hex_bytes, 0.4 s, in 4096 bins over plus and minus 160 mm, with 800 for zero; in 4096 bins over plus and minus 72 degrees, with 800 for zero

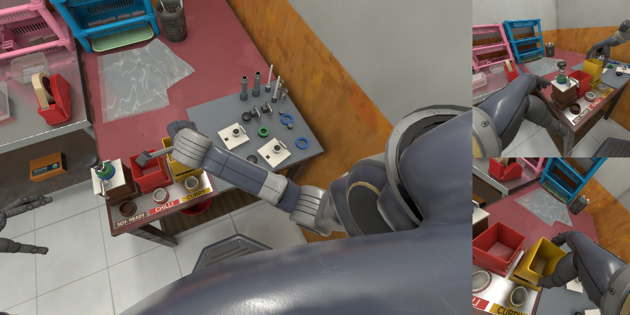R -169 611 330, -12 99 4, -37 -8 93, 79, tips 15 0 125, 24 93 126, 7 94 125, -11 43 56, -22 42 51. L -463 571 96, 55 79 26, 8 26 -96, 96, tips 15 12 123, 21 -106 124, 4 -106 125, -13 -107 122, -28 -104 102. Base. Head -22 64. Camera 763, 0 90 44, 100 0 0

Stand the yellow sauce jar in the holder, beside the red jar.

7E07DF8828477C0801562800800800800800800800800800800800800800800800800800800800800800000800800800800800800800800800800800800800800800800800800800800
